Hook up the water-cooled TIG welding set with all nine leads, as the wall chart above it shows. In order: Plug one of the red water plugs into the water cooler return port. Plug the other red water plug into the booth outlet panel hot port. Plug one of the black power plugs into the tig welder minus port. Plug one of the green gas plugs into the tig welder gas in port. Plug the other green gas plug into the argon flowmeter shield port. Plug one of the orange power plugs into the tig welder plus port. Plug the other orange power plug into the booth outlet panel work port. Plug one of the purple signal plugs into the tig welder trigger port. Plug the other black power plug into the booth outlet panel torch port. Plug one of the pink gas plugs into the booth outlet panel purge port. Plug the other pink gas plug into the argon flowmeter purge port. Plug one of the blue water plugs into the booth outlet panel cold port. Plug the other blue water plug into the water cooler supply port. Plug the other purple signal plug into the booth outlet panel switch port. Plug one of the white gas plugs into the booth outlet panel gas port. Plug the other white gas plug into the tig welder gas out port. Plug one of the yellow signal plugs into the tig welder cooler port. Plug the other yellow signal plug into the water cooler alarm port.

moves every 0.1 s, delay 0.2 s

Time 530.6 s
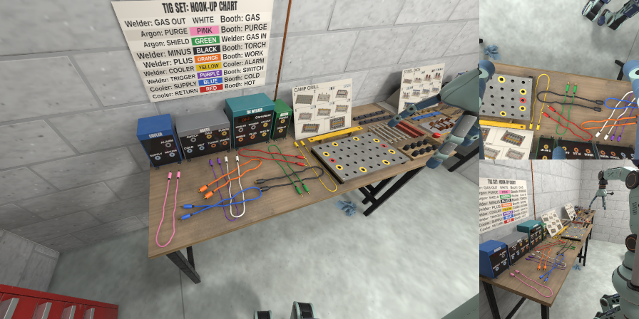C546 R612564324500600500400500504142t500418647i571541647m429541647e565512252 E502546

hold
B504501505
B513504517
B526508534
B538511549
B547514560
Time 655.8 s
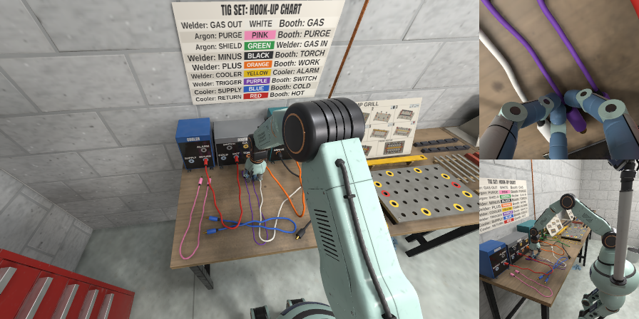C546 R520667378498599512439489578003t500494648i513508648m494503649e537546309 E492546

Rt500526482i467480474m533481470
Rt500528480i465479471m535480467
Ri467480471
hold
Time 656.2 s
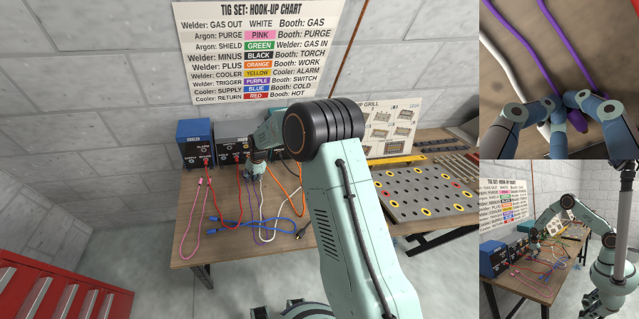C546 R520667378498599512439489578000t500495647i510507647m494503648e537546309 E492546

hold
R500493500
R500484500
R500482500
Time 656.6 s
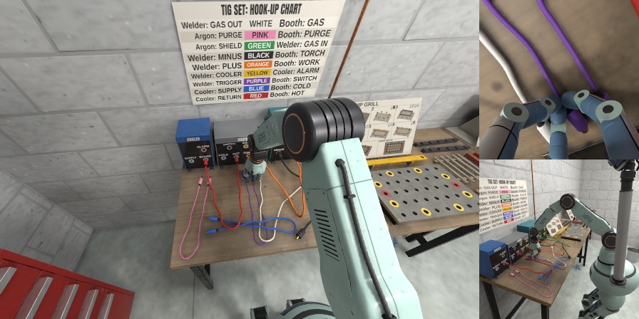C546 R520667378498599512439489578000t500495647i509506647m494503648e537546308 E492546

R500486500
R500492500
R500497501
hold
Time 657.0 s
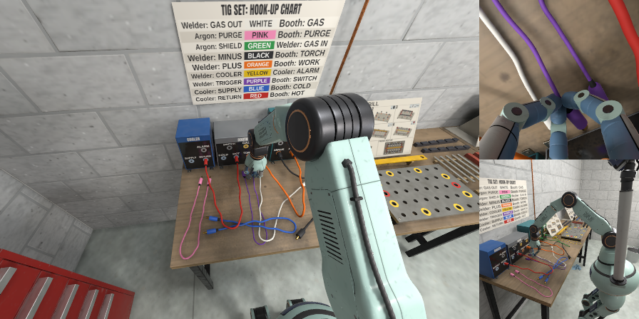C546 R520660378498599512439489578000t500495647i509506647m494503648e537543306 E492546

hold
R503487496
R506473491501500500500
R512461486502500500500
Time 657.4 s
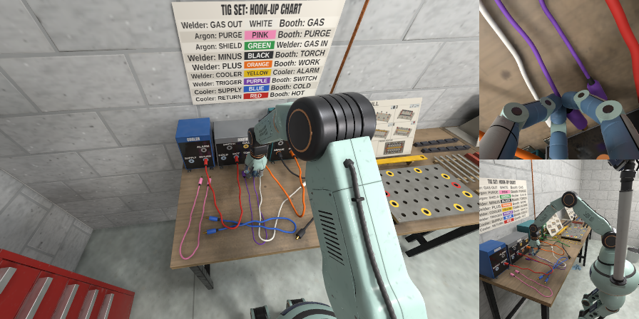C546 R520660378498599512439490579000t500495647i509506647m494503648e538541305 E492546

R518456484502500500500
R525455484502501500500
R531458485502500500500
R538463486502500500500i468481472
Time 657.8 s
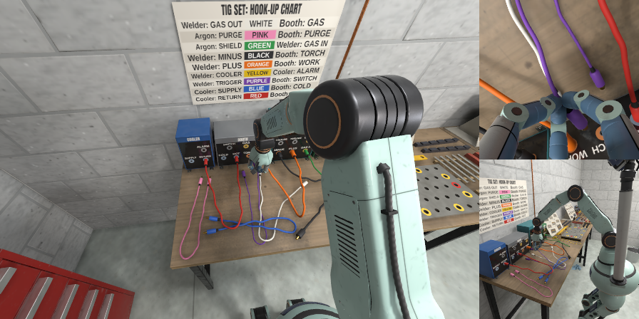C546 R526642372498599515439487578000t500495647i509506647m494503648e543528292 E492546

R543467488502500500500
R546473492502500500500
R549477497502500500500
R551485503
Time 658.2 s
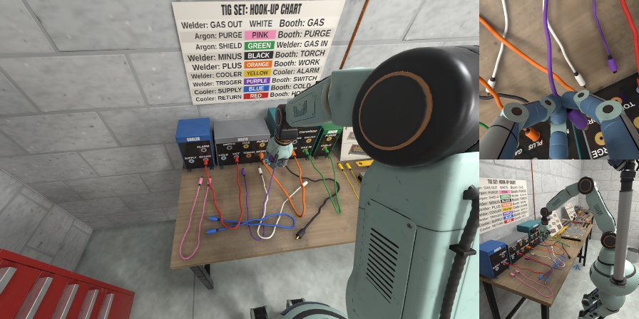C546 R543627366497598519439483578000t500495647i509506647m494503648e551520280 E492546

R552493511501500500500
R548506521
R543515529
R529526534
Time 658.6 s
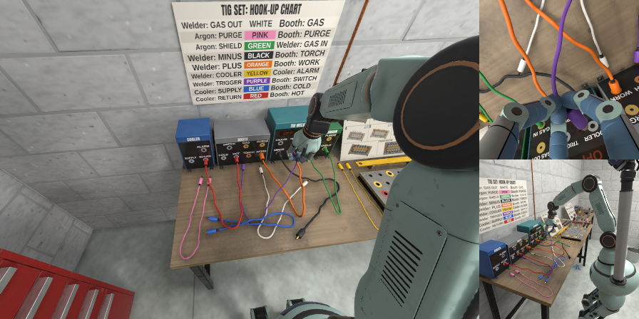C546 R565622369497598521439481577000t500495647i509506647m494503648e558521282 E492546

R515532535
R504529533
R499520529
R497511521
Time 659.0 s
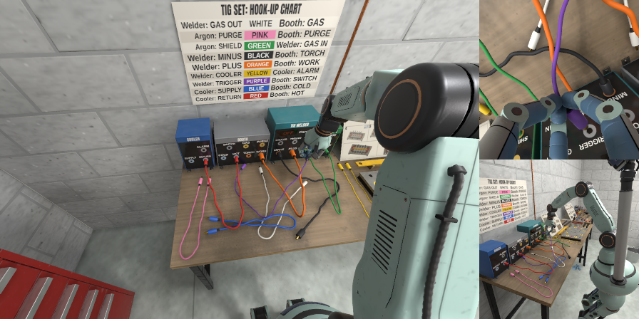C546 R576633383497598520439482577000t500495647i509506647m494503648e562532297 E492546

R497506513
R498502506
hold
R500500500
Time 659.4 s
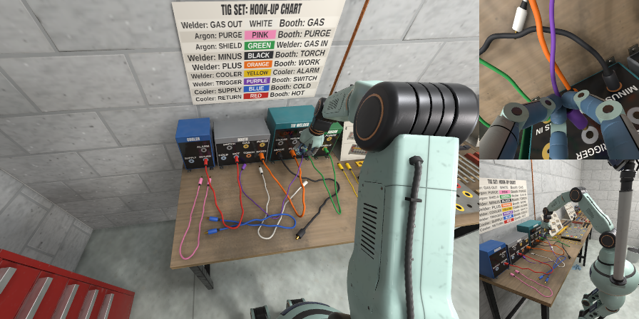C546 R575638391497598521439482577000t500495647i509506647m494503648e563537302 E492546

hold
R500500501500501500500
R499499505495503499500
R498497509491505498500
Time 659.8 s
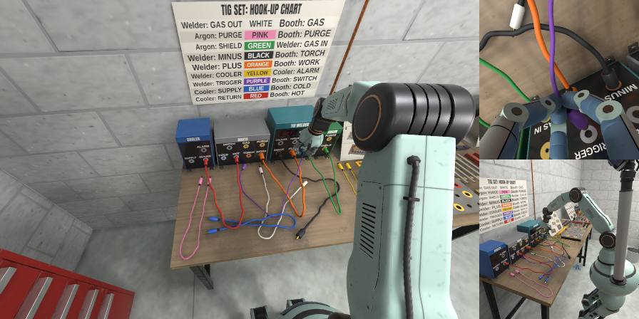C546 R575638392497598521440482578000t500495647i509506647m494503648e563537303 E492546

R498497509493505499500
R499498506
R500499504500500500500
R499500505
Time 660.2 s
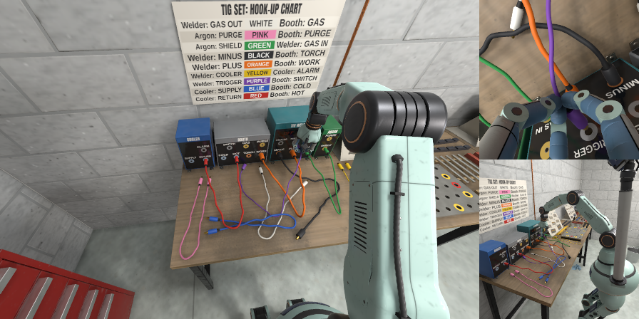C546 R574637394500599512444490582000t500495647i509506647m494503648e562543307 E492546

R499500506
R500501506
R500501506
R499500505
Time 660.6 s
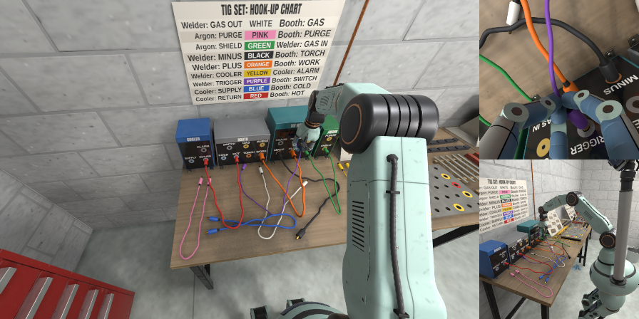C546 R574637397500599512444490582000t500495647i509506647m494503648e562544309 E492546

R499499504
hold
hold
R499500505
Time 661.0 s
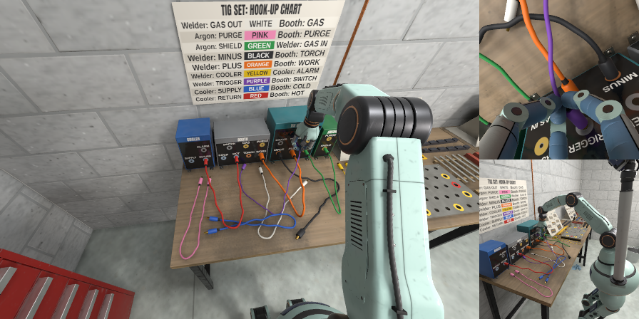C546 R574637398500599512444490582000t500495647i510506647m494502648e562546310 E492546

R499500508
R499501509
R498500510
R498500511
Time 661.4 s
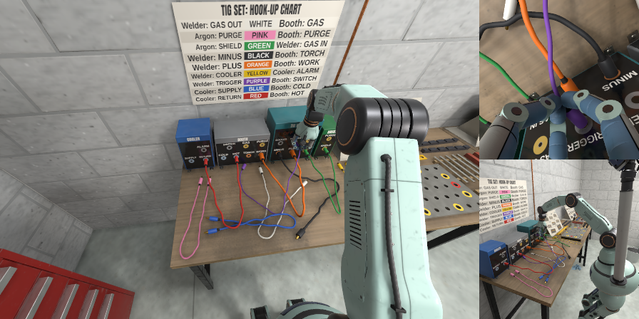C546 R574637399500599512444490582000t500495647i510505647m494502648e562547311 E492546

R498500512
hold
hold
R499500504
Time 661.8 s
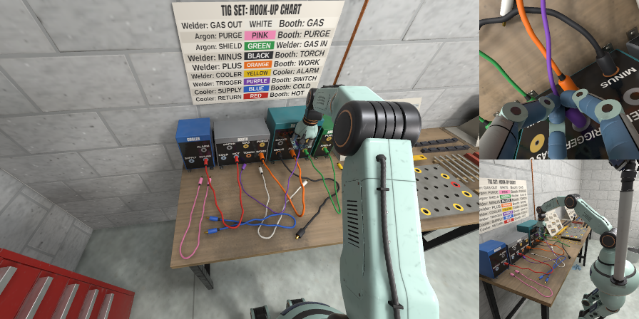C546 R574637401500599511444491582000t500494647i510504647m494501648e562549313 E492546

R500500500
R500500498
R500500497
R500500497
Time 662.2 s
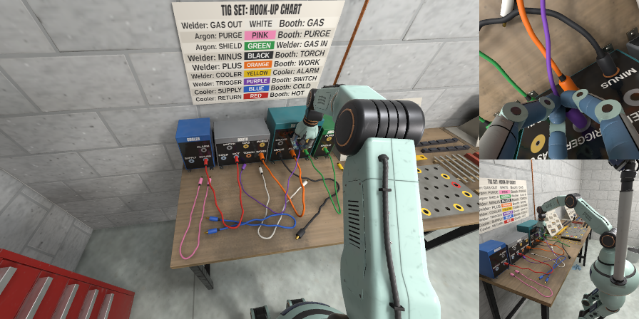C546 R574637399500599512444490582000t500495647i510505647m494502648e562547311 E492546

hold
Rt500525483i470483476m533482471
Rt500528480i468482472m535481467
Rt500527481i468482473m535481468
R500500499t500517488i477487482m525487479
R500500500t500498496i495498494m503499493
Rt500484499i509506499m487508498
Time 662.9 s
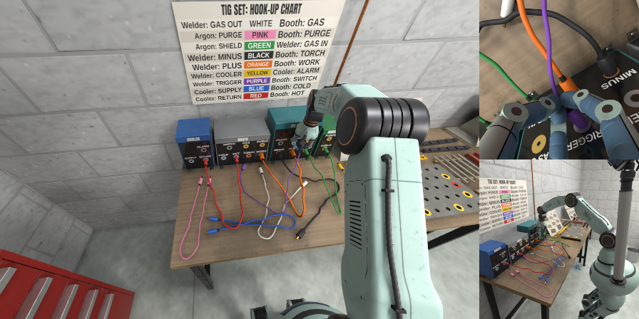C546 R574637399500599513444489582000t500495647i510505647m494502648e562546310 E492546

Rt500481500i511507500m485510499
Rt500480502i510507501m485511501
Rt500492501i506504501m492505501
Rt500499500i502501500m498502500
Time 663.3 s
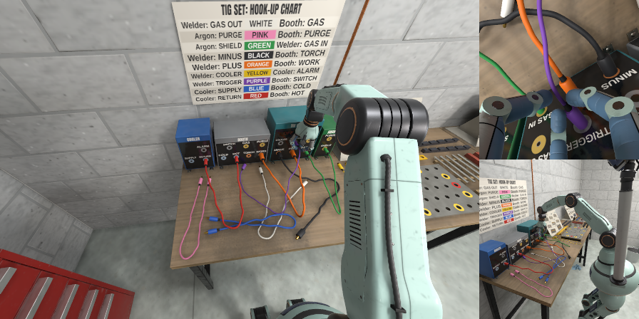C546 R574637399500599513444489582028t500477646i519511646m482510646e562546310 E492546

Ri499500500
R500500499t500502500
R500500497
R501498496
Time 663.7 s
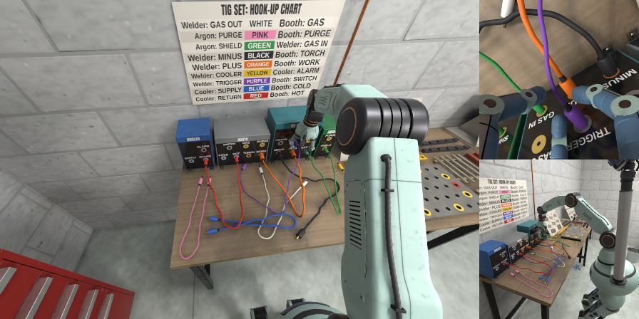C546 R574637399500599513444489582032t500476646i521512646m479512646e562546310 E492546

R501496494m500499500
R501492493
R501487491
R501483482500501500500
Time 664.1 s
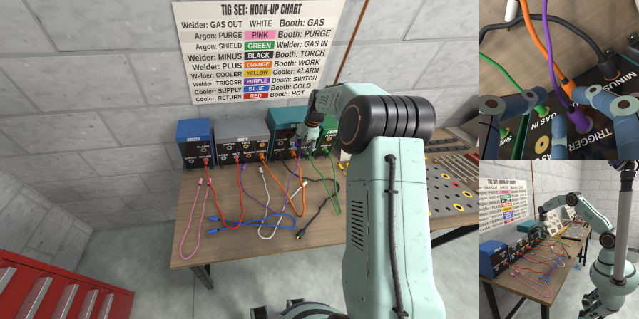C546 R574635397500599513444489582031t500476646i520512646m479512646e562544308 E492546

R501481475500505500500
R500487476500519500500
R499495481500533500500
R498500482500539500500
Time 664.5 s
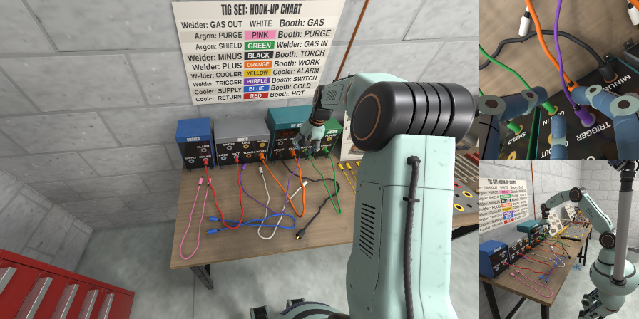C546 R575628388501599513455489589031t500476646i520512646m479511646e561535300 E492546

R498500479499540500500
R499501475500541500500
R499502474500541500500
R498502475500541500500
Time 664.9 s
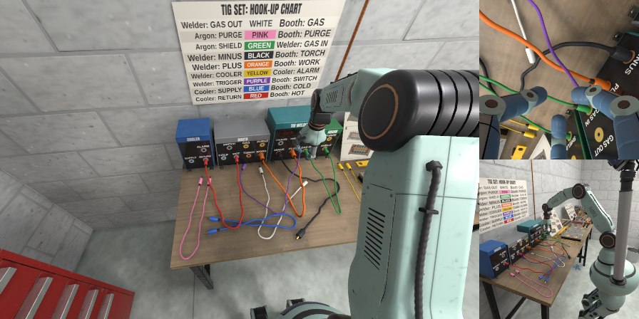C546 R574628378508599511513488598031t500476646i520512646m479511646e559529294 E492546

R498502475500541500500
R499502474500541500500
R499502474500541500500
R498502474500541500500
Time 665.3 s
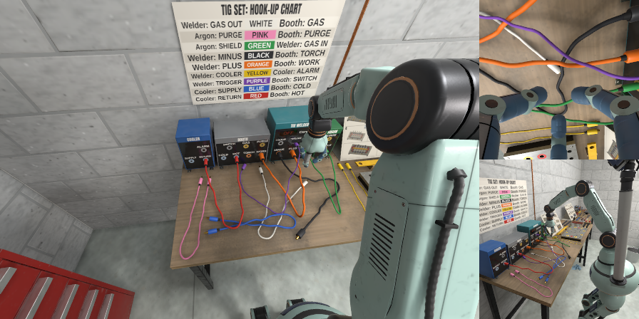C546 R574629366513599504572487568031t500476646i520512646m479511646e557525289 E492546

R498502475501541500500
R499502474501541500500
R499502475500540500500
R499502475500540500500
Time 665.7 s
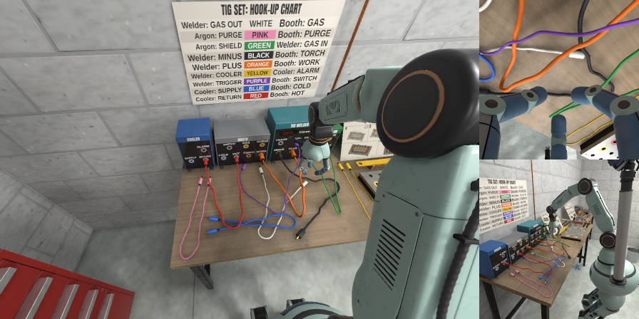C546 R573630356514599498597487521031t500476646i520512646m479511646e556522284 E492546

R499502475501540500500
R499502474501541501500
R500502474501541501500
R499502474501541501500
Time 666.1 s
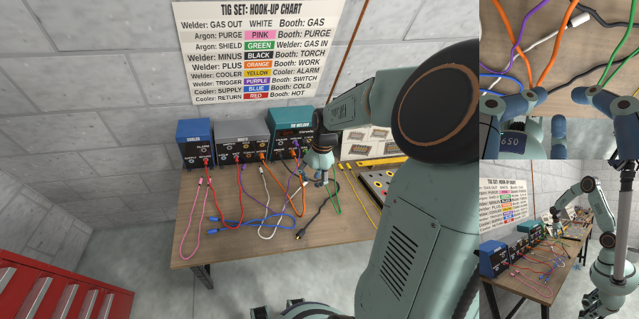C546 R572631345510599492592488462031t500476646i520512646m479511646e557519279 E492546

R499502474501541500500
R499502474501541500500
R499502475502540501500
R500502475502540501500
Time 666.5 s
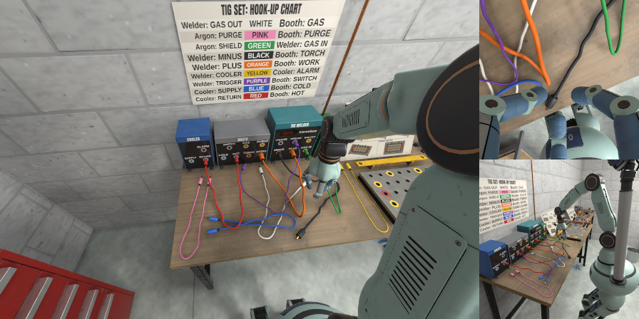C546 R572632332503600491546491412031t500476646i520512646m479511646e557516273 E492546

R500504476501540501500
R499506479501540501500
R500506485501533501500
R501504492501517501500
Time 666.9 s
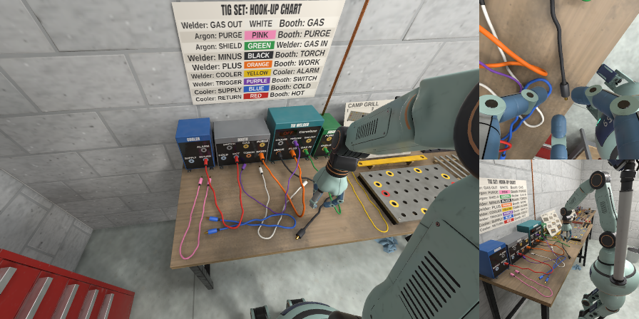C546 R571634323497600494495493400031t500476646i520512646m479511646e557513265 E492546

R501501498500505501500
hold
hold
R500501500500486500500
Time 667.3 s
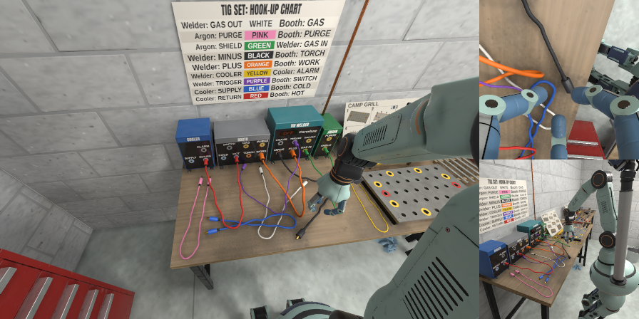C546 R571635321494600495480494402031t500476646i520512646m479511646e557513264 E492546

R499502499500472500500
R498503500500460500500
R498503500500452500500
R498503499500447500500
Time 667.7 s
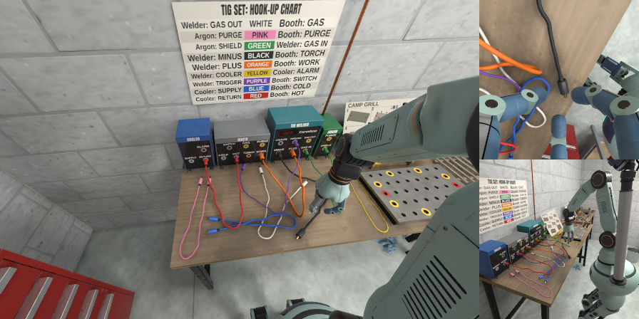C546 R571636321497600493516494401031t500476646i520512646m479511646e557513265 E492546

R498503498500447500500
R498503499500448500500
R498503499500447500500
R498504499500448500500
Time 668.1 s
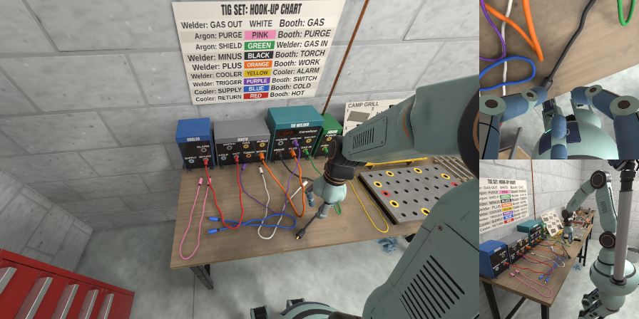C546 R570637320503600493581493442031t500476646i520512646m479511646e556513265 E492546

R498504499500448500500
R498504499500447500500
R498503498499447501500
R498504498499448501500
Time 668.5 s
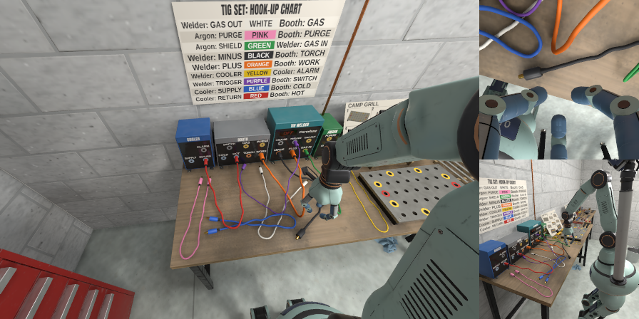C546 R570639320508600497598493517031t500476646i520512646m479511646e555513264 E492546

R498505499500448500500
R498505498500447500500
R498505498500447500500
R498505498500446500500
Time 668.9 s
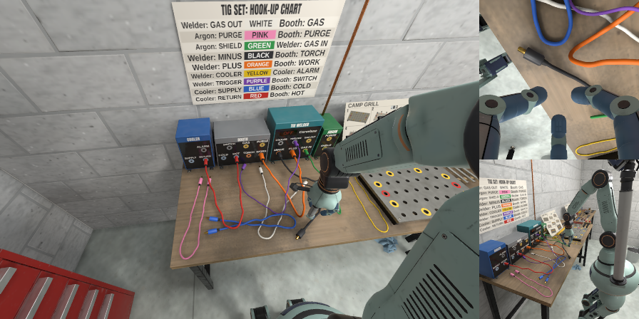C546 R569641319508600502557494582031t500476646i520512646m479511646e555512263 E492546

R498505498499447500500
R498505499499448501500
R498506498499447501500
R498506498500446500500
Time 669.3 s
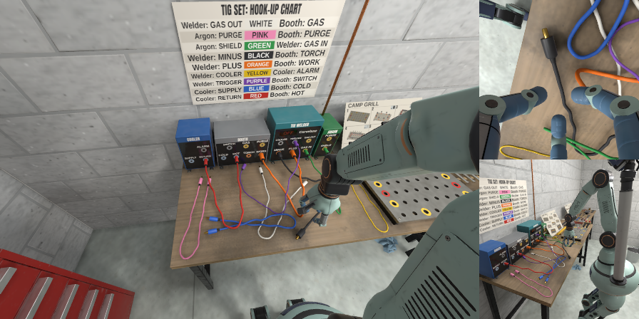C546 R568643319504600506482495598031t500476646i520512646m479511646e555512263 E492546

R497506498500447500500
R497506498500448500500
R497507499499446500500
R497507499499446500500
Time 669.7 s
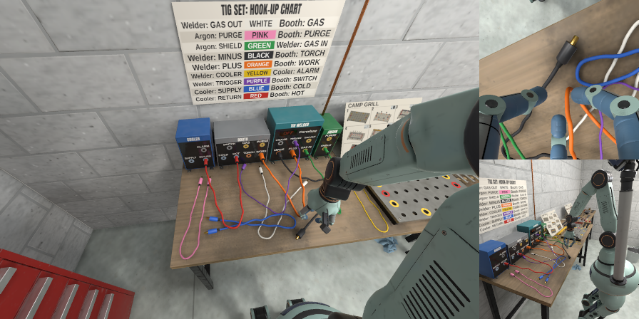C546 R566646318498600507418495557031t500476646i520512646m479511646e556513265 E492546

R497506499499447501500
R497506498500446501500
R498506498500449501500
R498506498500455500500
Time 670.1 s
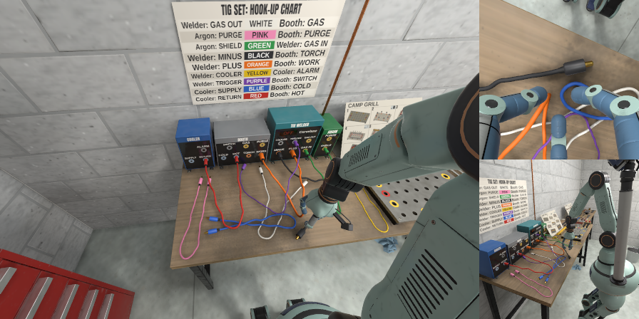C546 R565648317494600502402495481031t500476646i520512646m479511646e557514269 E492546

R498505499500465500500
R498503500500476500500
R499502500500485500500
R500501500500493500500
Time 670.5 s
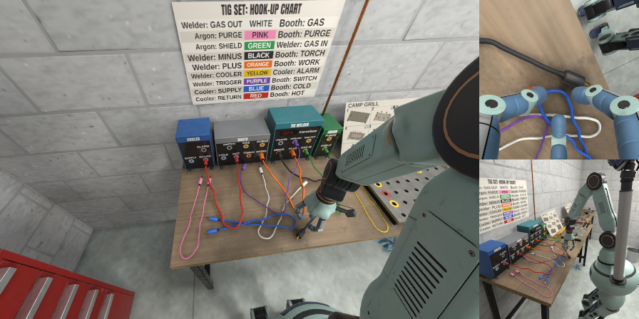C546 R564651317494600499426494433031t500476646i520512646m479511646e557516272 E492546

R500500500
hold
hold
hold
R499500500 B500499500
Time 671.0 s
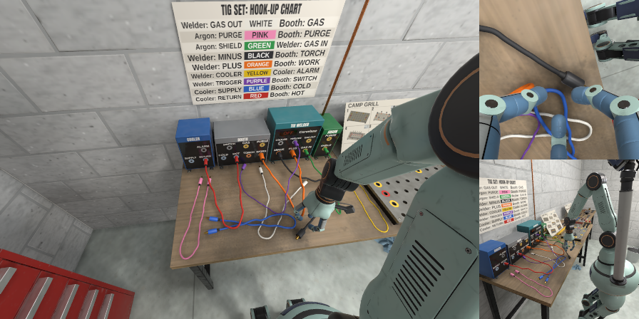C546 R564651317494600498431494428031t500476646i520512646m479511646e557516272 E492546

R497500500 B500497500
R495500500 B499495500
R493500499 B499493500
R491500499 B499491500
R489500500 B499490500
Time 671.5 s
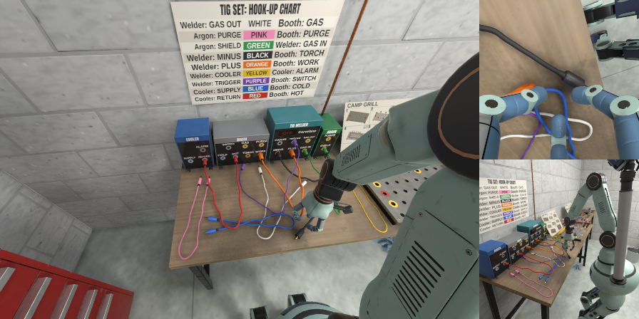C546 R561651317494600498431494428031t500476646i520512646m479511646e556516272 E492546

R488500500 B499488500
R486500499 B499487500
R486500499 B499486500
R485500499 B499485500
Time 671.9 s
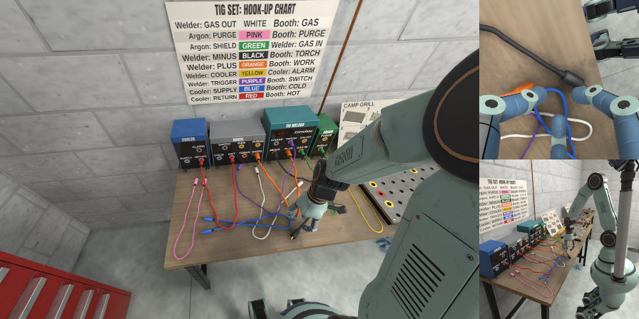C546 R557651316494600498431495428031t500476646i520512646m479511646e555515271 E492546

R484500499 B499484500
R484500499 B498484500
R483500499 B498484501
R484500499 B498484501
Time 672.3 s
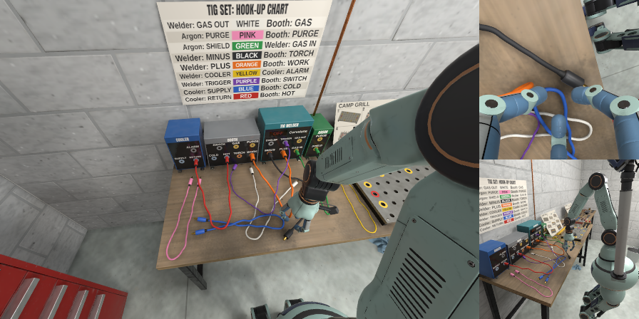C546 R550651316494600498430494428031t500476646i520512646m479511646e552515271 E492546

R484500500 B499485500
R486500500 B499486500
R486500499 B499487500
R487500499 B499488500
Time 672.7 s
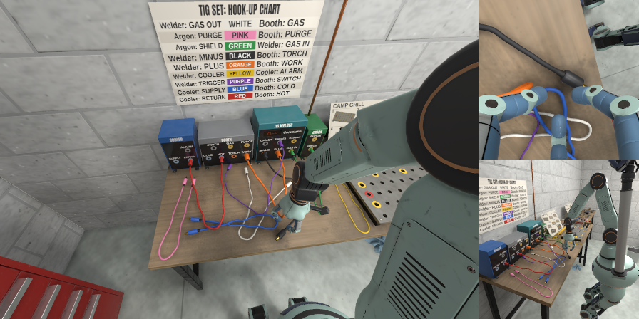C546 R543651316494600498430494428031t500476646i520512646m479511646e550515271 E492546

R489500499 B499489500
R491500500 B499491500
R493500500 B499493500
R494500499 B499495500
